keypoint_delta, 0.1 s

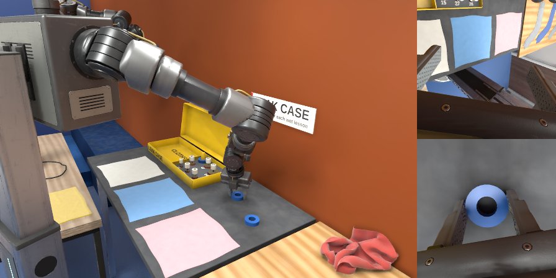R 124 611 1039, 14 94 32, 92 0 -40, 50. L -268 171 1350, 39 76 -52, 20 -62 -76, 110. Base. Camera 1427, 0 34 94, 100 -1 0

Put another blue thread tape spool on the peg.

R500496500504500498496500502 L500500500 B500500500
